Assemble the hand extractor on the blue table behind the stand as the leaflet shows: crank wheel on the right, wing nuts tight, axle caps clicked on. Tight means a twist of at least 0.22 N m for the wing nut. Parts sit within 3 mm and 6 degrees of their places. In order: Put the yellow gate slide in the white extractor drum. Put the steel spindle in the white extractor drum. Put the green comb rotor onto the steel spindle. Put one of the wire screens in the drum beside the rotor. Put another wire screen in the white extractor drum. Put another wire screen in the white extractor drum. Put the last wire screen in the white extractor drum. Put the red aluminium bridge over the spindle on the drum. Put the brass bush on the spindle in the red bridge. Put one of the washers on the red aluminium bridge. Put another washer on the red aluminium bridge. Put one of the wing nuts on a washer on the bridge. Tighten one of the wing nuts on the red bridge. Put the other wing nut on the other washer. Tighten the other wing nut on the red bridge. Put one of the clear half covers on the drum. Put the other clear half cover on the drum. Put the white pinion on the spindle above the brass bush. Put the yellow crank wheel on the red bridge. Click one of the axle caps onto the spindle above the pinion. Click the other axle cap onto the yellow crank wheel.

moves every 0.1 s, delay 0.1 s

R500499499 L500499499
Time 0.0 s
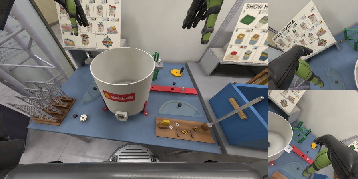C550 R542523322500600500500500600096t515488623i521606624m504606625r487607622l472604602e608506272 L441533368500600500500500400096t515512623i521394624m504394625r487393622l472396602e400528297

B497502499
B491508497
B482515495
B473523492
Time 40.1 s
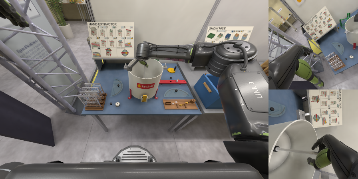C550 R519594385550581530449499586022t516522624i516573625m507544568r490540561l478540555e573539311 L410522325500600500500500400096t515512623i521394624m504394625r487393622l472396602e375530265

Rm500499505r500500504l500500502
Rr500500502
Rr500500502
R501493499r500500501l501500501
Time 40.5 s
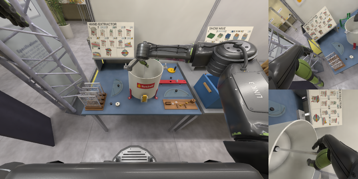C550 R519593385550581530449499586022t515521624i515572625m507543574r490540565l478540557e573539311 L410522325500600500500500400096t515512623i521394624m504394625r487393622l472396602e375530265

R501483499
R501472499l500500501
R501465499e498481496
R502465499l500499501
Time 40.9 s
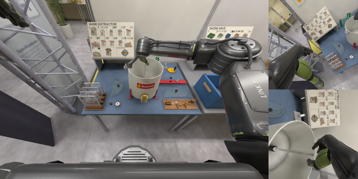C550 R519585385550581530449499586022t515521624i515572625m507543574r490541566l478540558e573533310 L410522325500600500500500400096t515512623i521394624m504394625r487393622l472396602e375530265

R501471498
R501481499
hold
R501498499
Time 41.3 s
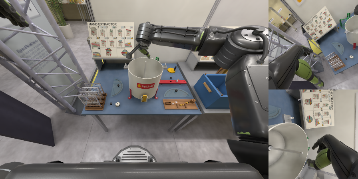C550 R519575385550581530449499586022t515521624i515572625m507543574r490540566l478539559e573529309 L410522325500600500500500400096t515512623i521394624m504394625r487393622l472396602e375530265

hold
hold
B502498501
B507493506
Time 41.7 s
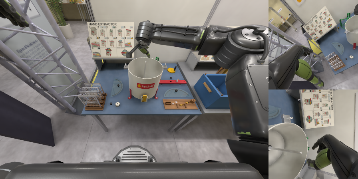C550 R519575385550581530449499586022t515521624i515572625m507543574r490540566l478539559e573529309 L410522325500600500500500400096t515512623i521394624m504394625r487393622l472396602e375530265

B516484513
B525475520
B532468525
B538463529
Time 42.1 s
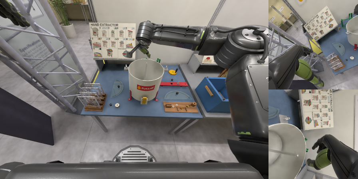C550 R520574386550581531449499586022t515521624i515572625m507543574r490540566l478539559e575530311 L410522326501600501500501400096t515512623i521394624m504394625r487393622l472396602e377530267

R502500501 B543459533
B545457535
B544457535
B542459533
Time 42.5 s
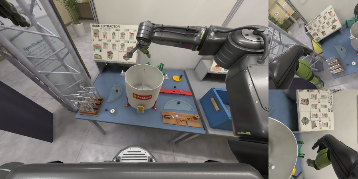C550 R519575386550581530449499586022t515521624i515572625m507543574r490540566l478539559e572530309 L410522325500600500500500400096t515512623i521394624m504394625r487393622l472396602e375530266

B539462530
B534467526
B527474521
B519481515
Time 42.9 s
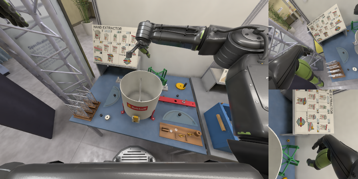C550 R518575385550581530449499586022t515521624i515572625m507543574r490540566l478539559e572529308 L409522325500600500500500400096t515512623i521394624m504394625r487393622l472396602e374530264

B510490508
hold
hold
hold
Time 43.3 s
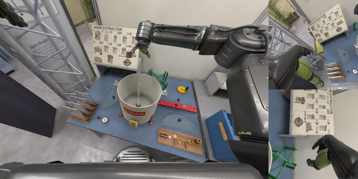C550 R518575384549581530449499586022t515521624i515572625m507543574r490540566l478539559e572529308 L409521324500600500500500400096t515512623i521394624m504394625r487393622l472396602e373530263

hold
hold
hold
hold
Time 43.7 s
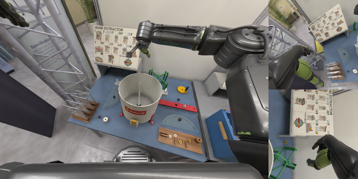C550 R519574385550581530449499586022t515521624i515572625m507543574r490540566l478539559e573529309 L410522325500600500500500400096t515512623i521394624m504394625r487393622l472396602e375530266

hold
L500498496500500500500
hold
R506504502499502502500t500495500i500505500 L502499500
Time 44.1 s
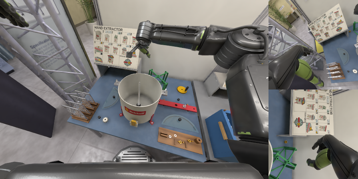C550 R519574385550581530449499586022t515521624i515572625m507543574r490540566l478539559e573529309 L410522325500600500500500400096t515512623i521394624m504394625r487393622l472396602e375530265

R513513506497506506500
R519520509495510509500
R523524510495512511500
R524525511495512512500
